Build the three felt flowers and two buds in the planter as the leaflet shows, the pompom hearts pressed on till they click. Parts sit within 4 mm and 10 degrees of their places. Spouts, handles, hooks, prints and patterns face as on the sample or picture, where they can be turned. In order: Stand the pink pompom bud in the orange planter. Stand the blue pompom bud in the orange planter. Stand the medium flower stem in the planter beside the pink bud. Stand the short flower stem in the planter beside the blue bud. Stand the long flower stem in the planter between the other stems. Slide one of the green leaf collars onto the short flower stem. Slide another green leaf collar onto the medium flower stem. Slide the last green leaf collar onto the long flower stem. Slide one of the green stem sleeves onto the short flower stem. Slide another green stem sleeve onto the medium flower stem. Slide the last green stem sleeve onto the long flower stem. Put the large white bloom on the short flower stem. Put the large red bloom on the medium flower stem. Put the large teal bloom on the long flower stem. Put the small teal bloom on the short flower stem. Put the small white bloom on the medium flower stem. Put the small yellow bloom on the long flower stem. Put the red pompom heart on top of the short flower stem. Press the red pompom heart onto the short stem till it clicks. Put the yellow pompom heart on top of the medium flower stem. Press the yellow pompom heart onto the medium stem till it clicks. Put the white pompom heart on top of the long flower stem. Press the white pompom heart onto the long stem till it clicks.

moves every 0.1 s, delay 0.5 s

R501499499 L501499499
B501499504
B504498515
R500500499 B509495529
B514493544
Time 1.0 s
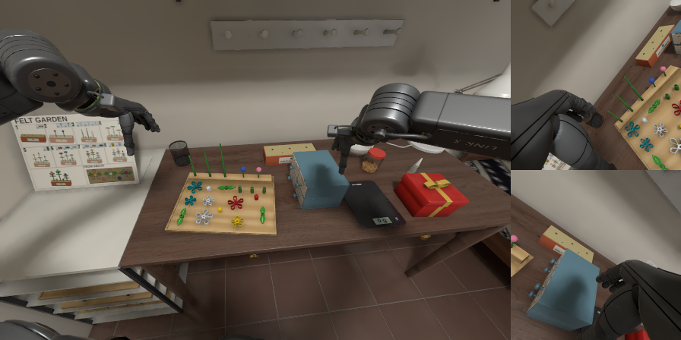C543 R556577346500600500516500599081t513490603i518589604m503590605r489590602l476588586e609528272 L434560344500600500484500401081t513510603i518411604m503410605r489410602l476412586e379535268 E509543

L500500500 B518491556
B521491566
B523490572
B524489576
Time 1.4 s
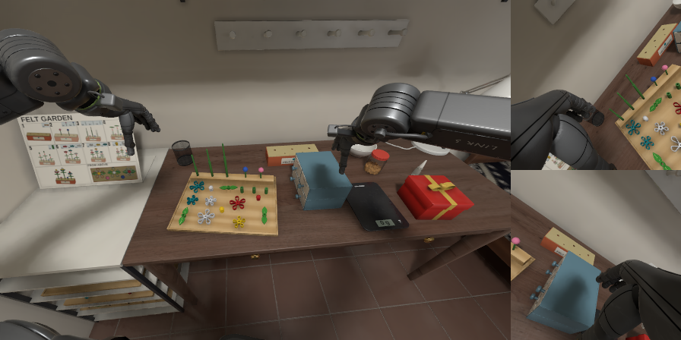C543 R552577350500600500512500599081t513490603i518589604m503590605r489590602l476588586e608528276 L430560343500600500488500401081t513510603i518411604m503410605r489410602l476412586e378534266 E509543

B523489577
B522489574
B521490567
B518491558
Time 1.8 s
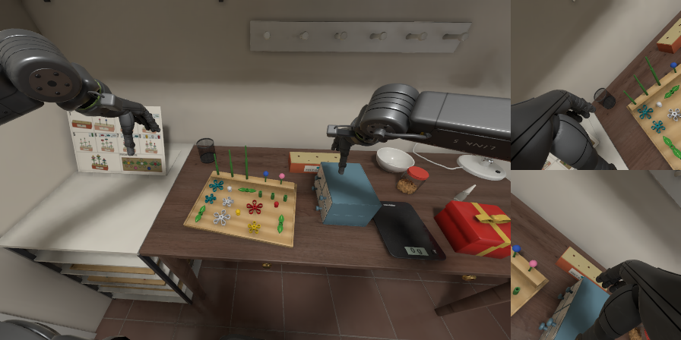C542 R551578357500600500507500600081t513490603i518589604m503590605r489590602l476588586e612529284 L430561343500600500493500400081t513510603i518411604m503410605r489410602l476412586e382536264 E509543

B515493547
B510495534
B506497519
hold
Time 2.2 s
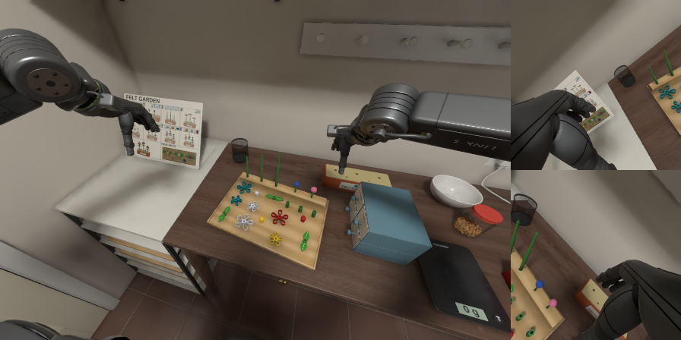C543 R546578355500600500509500600081t513490603i518589604m503590605r489590602l476588586e605529282 L424561343500600500491500400081t513510603i518411604m503410605r489410602l476412586e375536265 E509543

hold
hold
hold
hold
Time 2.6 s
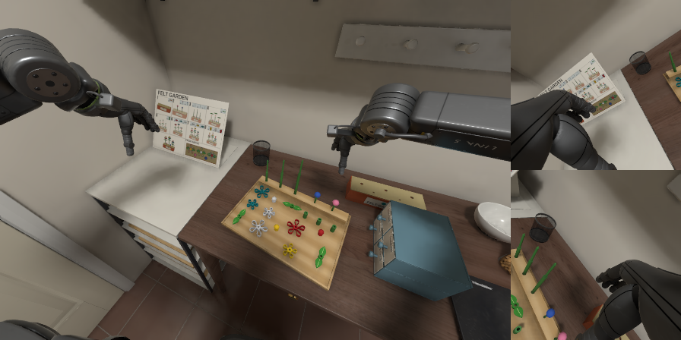C543 R556578348500600500515500599081t513490603i518589604m503590605r489590602l476588586e610528274 L434560343500600500486500401081t513510603i518411604m503410605r489410602l476412586e380536266 E509543

E491501
E468503
E436506
E409509
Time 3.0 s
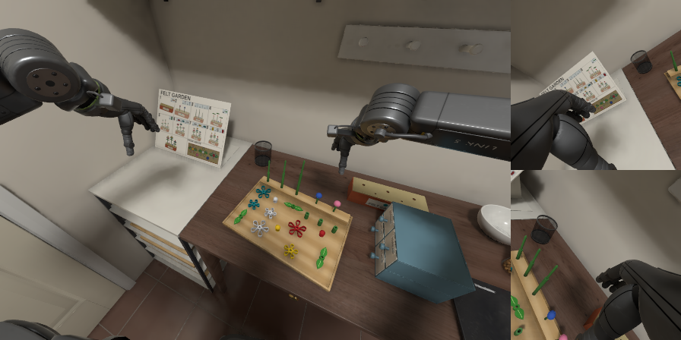C543 R557578347500600500516500599081t513490603i518589604m503590605r489590602l476588586e611528273 L435560343500600500484500401081t513510603i518411604m503410605r489410602l476412586e380535268 E509543

E398510
E410509
E440506
hold
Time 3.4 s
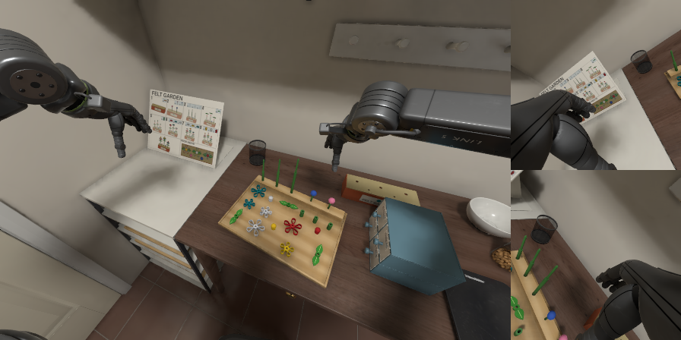C543 R553578349500600500512500599081t513490603i518589604m503590605r489590602l476588586e609528277 L431560341500600500488500401081t513510603i518411604m503410605r489410602l476412586e379535263 E503543

hold
hold
hold
hold
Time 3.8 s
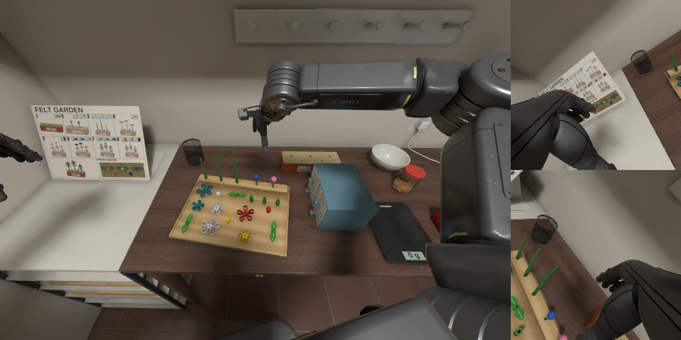C546 R501578358500600500474500597081t513490603i518589604m503590605r489590602l476588586e580529312 L391561305500600500526500403081t513510603i518411604m503410605r489410602l476412586e371536213 E482546

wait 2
Rr500499500
Ri501500500m501500500r500483501l501493503
Ri502500500r501456489l503469505
Rm502500500r502447464l506449488
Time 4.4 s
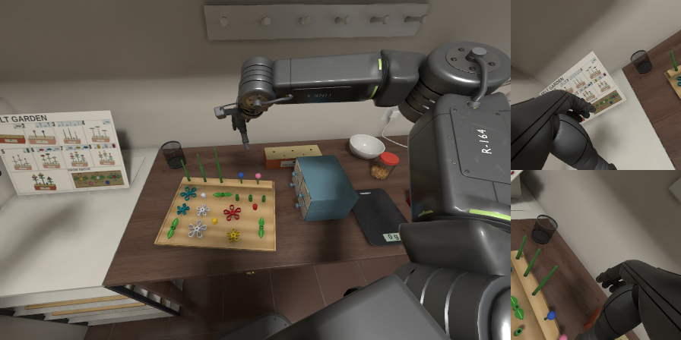C546 R490576360500600500465500594081t513490603i518589604m503590605r489590602l476588586e573526322 L385558296500600500535500406081t513510603i518411604m503410605r489410602l476412586e375533203 E479546

Rr502464455l505454464
Rr501487466l505478461
Rl501497476
Rr500500496l500501494
Rl500500498
R500500498499501501500
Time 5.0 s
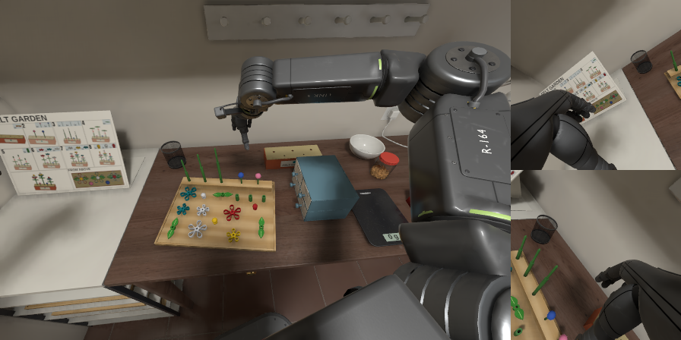C546 R490576360500600500465500594081t513490603i520589604m505590605r491534571l482536575e573526322 L385558296500600500535500406081t513510603i518411604m503410605r489410602l476412586e375533203 E479546

R497501494495502504500
R492502487490504509500l500500499e500501500
R486503480484507515500r500500499e501500500
R481502473477510521500e502500499
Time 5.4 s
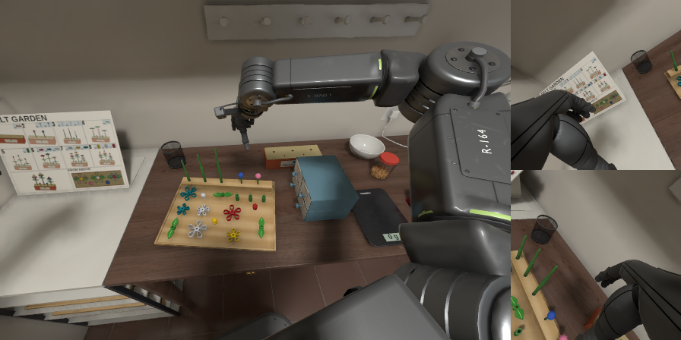C546 R490576360500600500465500594081t513489603i520589604m505590605r492533556l482533552e573526322 L385558296500600500535500406081t513510603i518411604m503410605r489410602l476412586e375533203 E479546

R475499466469514526500e503500499
R470494461462519531500e504502499
R466485459454525535500e504502499
R463474460446530537500e505503499
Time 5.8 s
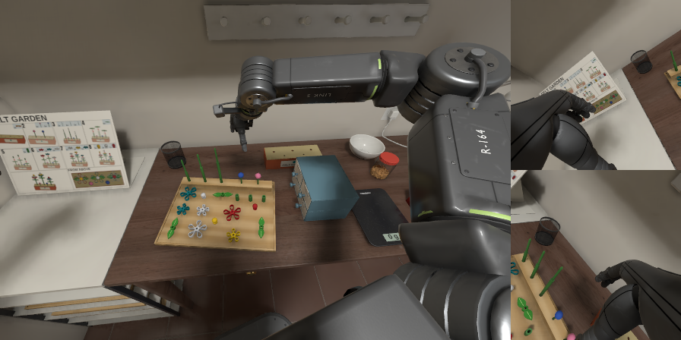C546 R486576355489599489469508595081t513489603i520589604m505590605r492533556l482533550e573527322 L385558296500600500535500406081t513510603i518411604m503410605r489410602l476412586e376533203 E479546

R462462466438536539500e505503499
R463451475431541539500e506504499
R467443490424545538500e506504499
R474439507417548537500e507505499
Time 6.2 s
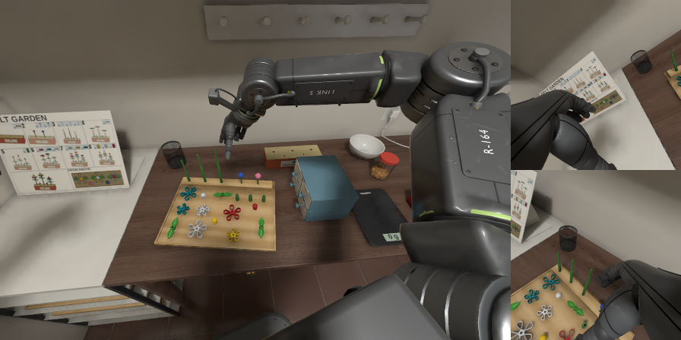C546 R475574342453577457482539590081t513489603i520589604m505590605r492533555l482533550e574527321 L385558296500600500535500406081t513510603i518411604m503410605r489410602l476412586e375533203 E479546

R484440526411550536500e507506499
R495448543406552535500e509505498
R507461556402552533500e508505498
R518479564400552532500
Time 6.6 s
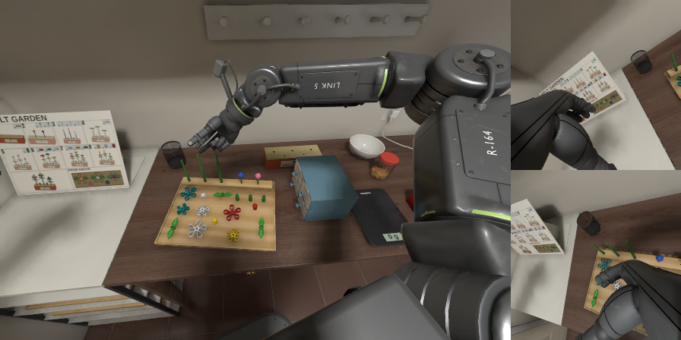C546 R463559334415519451487582555081t513489603i520589604m505590605r492533555l482533550e576527321 L385558296500600500535500406081t513510603i518411604m503410605r489410602l476412586e376533203 E479546

R528498566400551531500
R535516561401551530500
R541529553405552530500e506506499
R545537543409553529500e506506499
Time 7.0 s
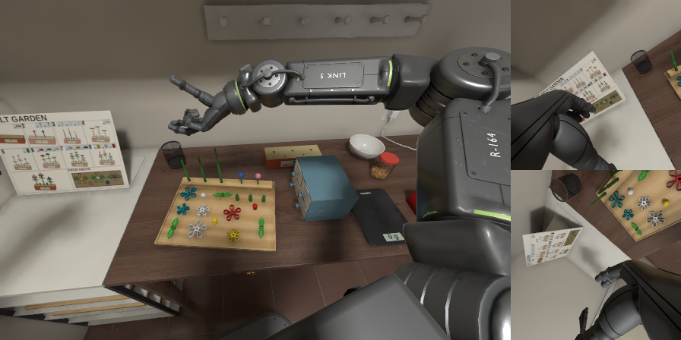C546 R458540347409463519460588475081t513489603i520589604m505590605r492533555l482533550e578528320 L385558296500600500535500406081t513510603i518411604m503410605r489410602l476412586e375533203 E479546

R547542531415554526500e503508501
R546542518422552523500e502507501
R543541503429550518500e502507501
R539537490436546514500e502507501
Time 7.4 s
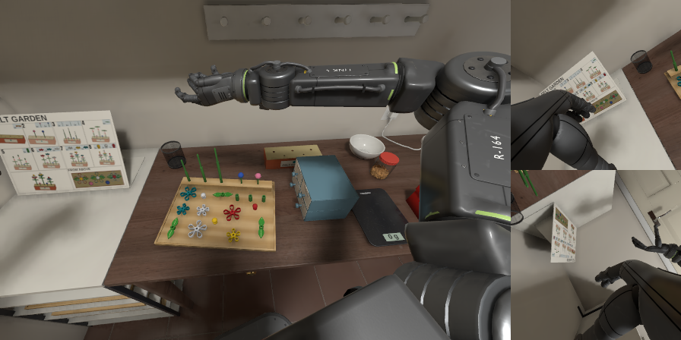C546 R469543370450503586415515450081t513489603i520589604m505590605r492533555l482533550e581529319 L385558296500600500535500406081t513510603i518411604m503410605r489410602l476412586e375533203 E479546

R533532480443540510500e501506501
R527526475451534507500e501505501
R521519474459527504500e500504501
R516513476468521502500e500503501
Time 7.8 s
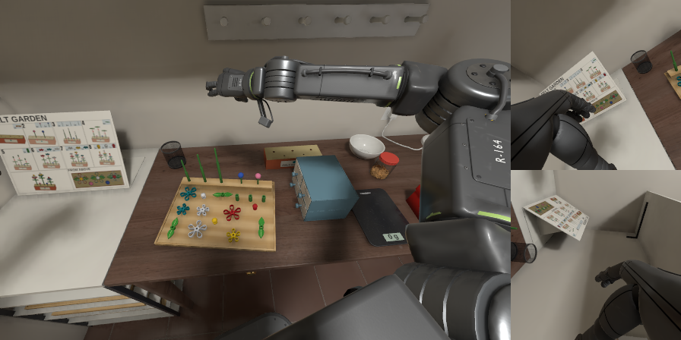C546 R485558378489571570406470515081t513489603i520589604m505590605r492533555l482533550e582531319 L385558296500600500535500406081t513510603i518411604m503410605r489410602l476412586e375533203 E479546

R512508481477514500500e500503501
R507504488486508500500
hold
R502500497497502500500
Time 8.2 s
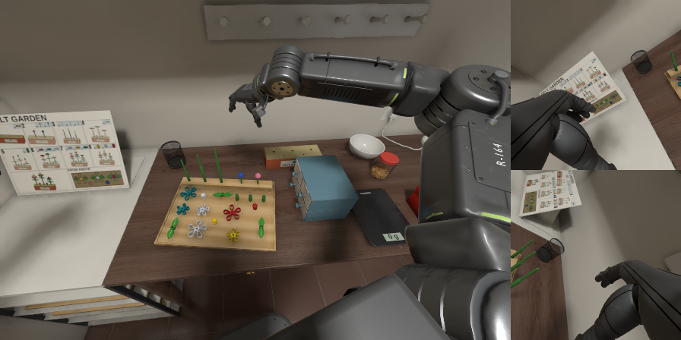C546 R494568370499598521425485564081t513489603i520589604m505590605r492533555l482533550e583533319 L385558296500600500535500406081t513510603i518411604m503410605r489410602l476412586e375533203 E479546

hold
hold
hold
hold
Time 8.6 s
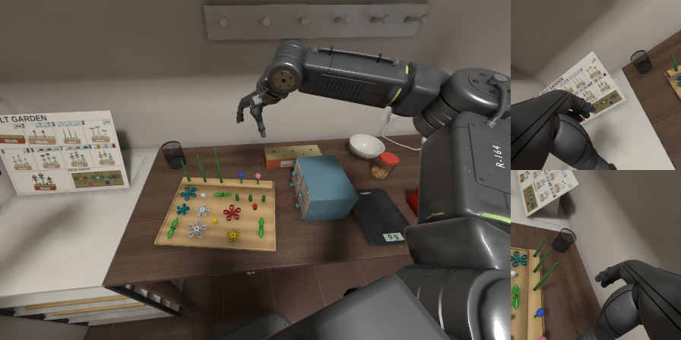C546 R497571364500600500434500575081t513489603i520589604m505590605r492533555l482533550e583534319 L385558296500600500535500406081t513510603i518411604m503410605r489410602l476412586e375533203 E479546

hold
hold
R501499499
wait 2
R503509499t500504501i500493501m500496500
R504521501t500510501i500487501m500490500
R506539502t500511501i500486501m500488500
R507553503t500513500i500489500m500488500
R508563503t500512500i500489500m500488500e506524501
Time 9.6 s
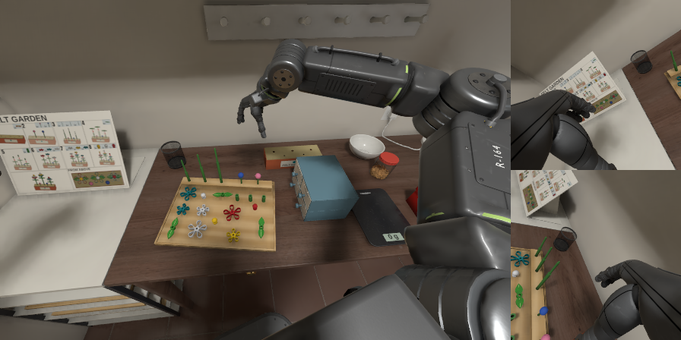C546 R497571364500600500434500575081t513489603i520589604m505590605r492533555l482533550e583534319 L385558296500600500535500406081t513510603i518411604m503410605r489410602l476412586e375533203 E479546

R509567503t500512500i500489500m500488500e505524501
R509567503t500511500i500496500m500488500e501523502
R508565503t500504500i500495500m500495500
R507557503t500503500m500496500
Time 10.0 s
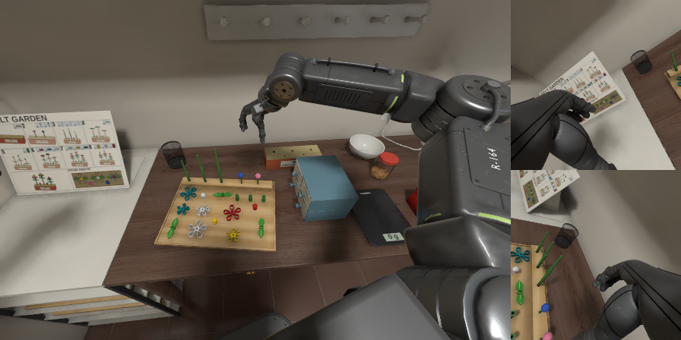C546 R499581365500600500434500575062t513501605i520574606m505577605r492533555l482533550e585538320 L385558296500600500535500406081t513510603i518411604m503410605r489410602l476412586e375533203 E479546

R506548502t500502500
R505536500t501514498i500493499m500492498r500501498l500500498
R503525500t500501500i500499500m500499500r500501500l501500500
Rt500499500i500501500m500501500
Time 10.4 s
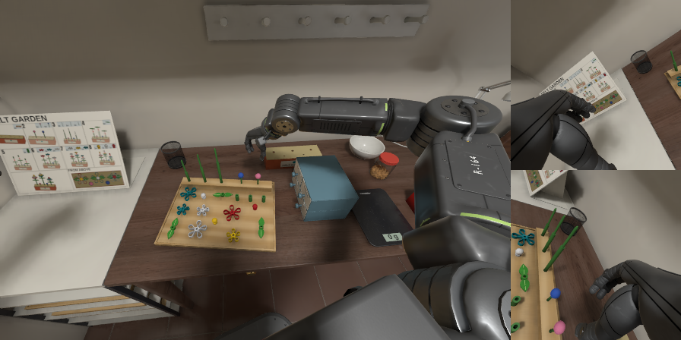C546 R501603366500600500434500575038t513514605i520565606m505564605r492533555l482533550e585546320 L385558296500600500535500406081t513510603i518411604m503410605r489410602l476412586e375534203 E479546

R501506499r500500501l500500501
hold
hold
hold
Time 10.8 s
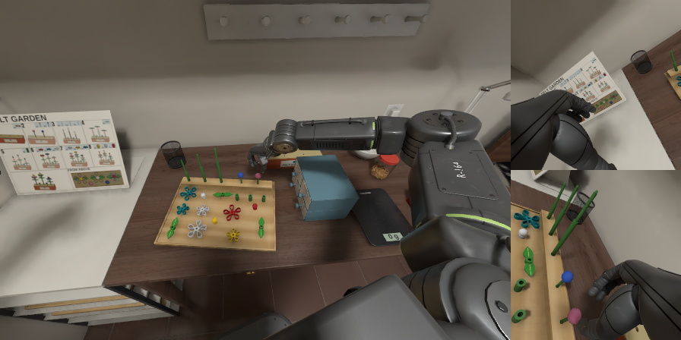C546 R502616367500600500434500575025t513522604i520559605m505559604r492534554l482533549e585552320 L385558296500600500535500406081t513510603i518411604m503410605r489410602l476412586e375533203 E479546

R501506500
R501513500
R501517500
R501517500
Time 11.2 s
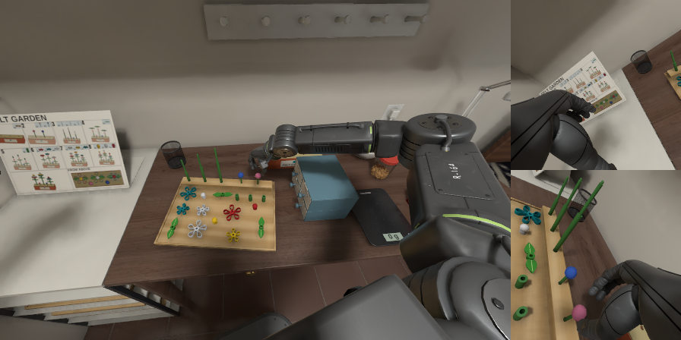C546 R503617367500600500434500575033t513517604i520562605m505562605r492534555l482533550e585552321 L385558296500600500535500406081t513510603i518411604m503410605r489410602l476412586e375533203 E479546

R501513500
R500510499
R500506499
R500503499
hold
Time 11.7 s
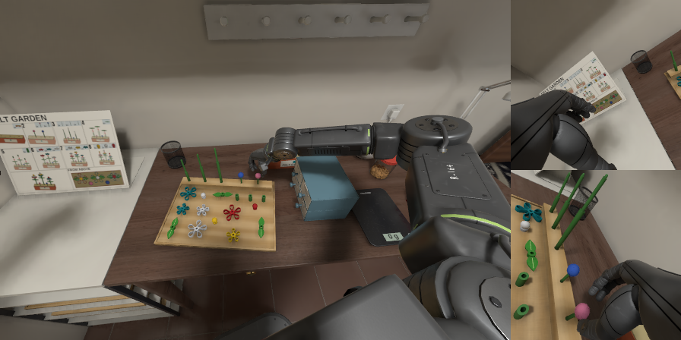C546 R503622367500600500434500575033t513517604i520562605m505562605r492534555l482533550e584555321 L385558296500600500535500406081t513510603i518411604m503410605r489410602l476412586e375533203 E479546

R501500499
hold
hold
Rt500505500i500495500m500495500
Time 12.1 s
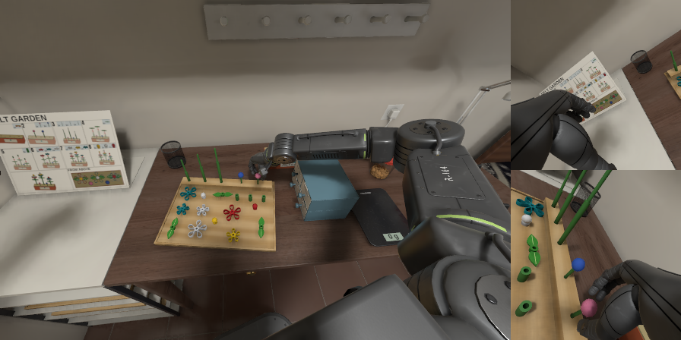C546 R503625367500600500434500575033t513517604i520562605m505562605r492534555l482533550e583556321 L385558296500600500535500406081t513510603i518411604m503410605r489410602l476412586e375533203 E479546

hold
Rt500505500i500494500m500495500
Rt500504500i500494500m500495500
Rt500504500i500494500m500495500
Rt500504500i500494500m500495500
Rt500499500i500499500m500495500
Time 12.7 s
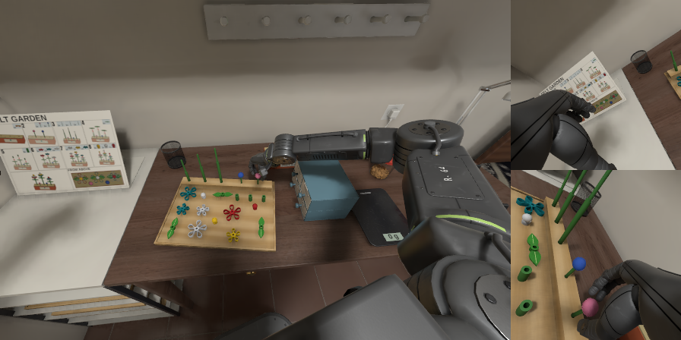C546 R503625367500600500434500575026t513520604i520558606m505558605r492534555l482533550e584556321 L385558296500600500535500406081t513510603i518411604m503410605r489410602l476412586e375533203 E479546

Rt500504499i500497499m500499499
Rt501512497i499494498m500497498r500500498l501500498
Rt501518494i499492497m500495497
Rt501514496i499494498m500495498r500500497
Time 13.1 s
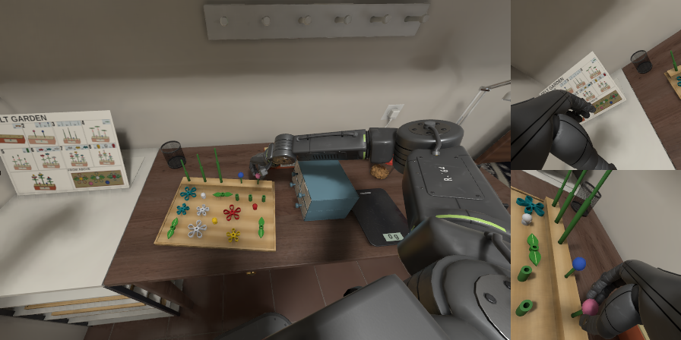C546 R503625367500600500434500575018t513523605i520553606m505554605r492534555l482533550e584556321 L385558296500600500535500406081t513510603i518411604m503410605r489410602l476412586e375533203 E479546

Ri499493498m499494498l501500498
Ri498492498r500500498
Rt502514496r500500498l500500498
Rr500500498l500500498
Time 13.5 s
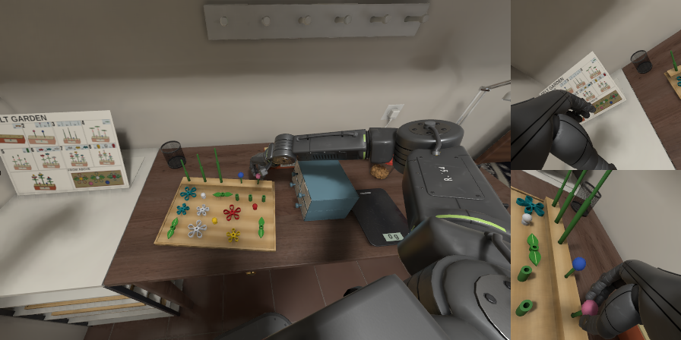C546 R503625367500600500434500575016t513524604i520552606m506553605r492534554l482533549e584556321 L385558296500600500535500406081t513510603i518411604m503410605r489410602l476412586e375533203 E479546

Ri499491497m500493497r500500498
Rr500500498l501499500
hold
Rt501515496l501499501
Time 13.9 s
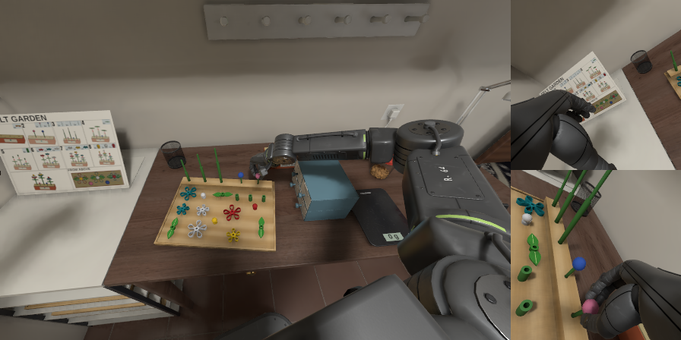C546 R503625367500600500434500575016t513524604i520552606m505553605r492534552l483533547e584556321 L385558296500600500535500406081t513510603i518411604m503410605r489410602l476412586e375533203 E479546

Ri498492497l501499501
Rm500494498
hold
hold
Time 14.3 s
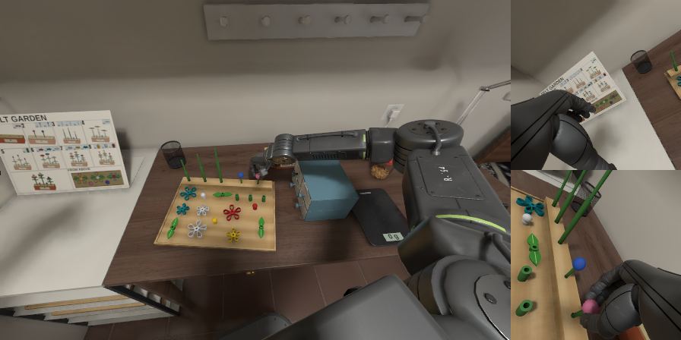C546 R503625367500600500434500575015t513524604i520551606m505552605r492534550l483532546e584556321 L385558296500600500535500406081t513510603i518411604m503410605r489410602l476412586e375533203 E479546

hold
hold
hold
R501494499
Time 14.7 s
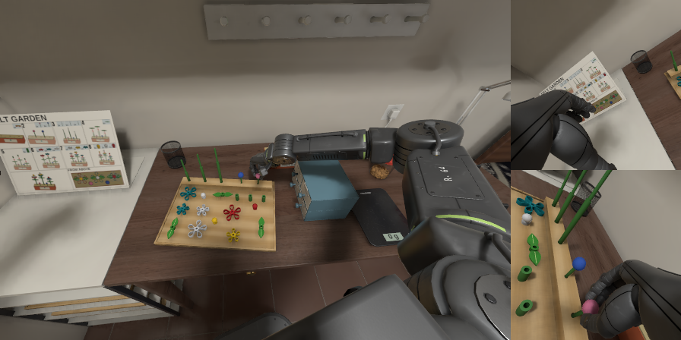C546 R503625367500600500434500575015t513524604i520552605m505552605r492534549l483531547e584556321 L385558296500600500535500406081t513510603i518411604m503410605r489410602l476412586e375533203 E479546

R501488499
R500482499
R500480499e501489500
R501478500
R504477503
R511475512500501500500
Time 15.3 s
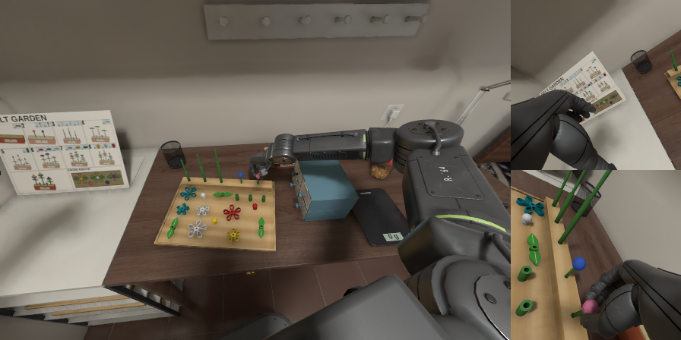C546 R503624367500600500434500575015t513524604i520552605m505552605r492534549l483531547e584555321 L385558296500600500535500406081t513510603i518411604m503410605r489410602l476412586e375533203 E479546

R520474523500502500500
R530476534500504500500
R537480542500504500500
R542485547501504500500
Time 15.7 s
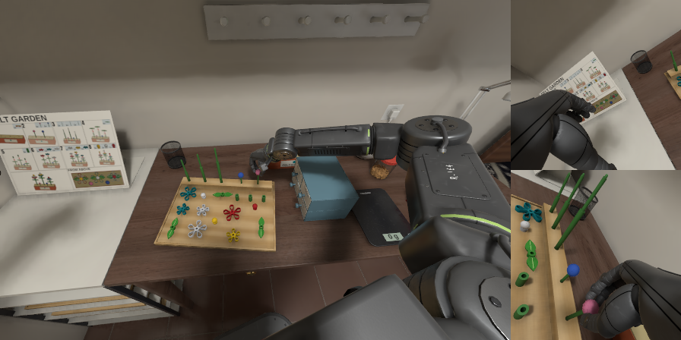C546 R503618367500600500434500575015t513524604i520552605m505552605r492534549l483531547e585552321 L385558296500600500535500407081t513510603i518411604m503410605r489410602l476412586e375533203 E479546

R543488550501504500500e500497500 Le500499500
R542491549501504500500
R540494546501504500500
R534498539501504500500
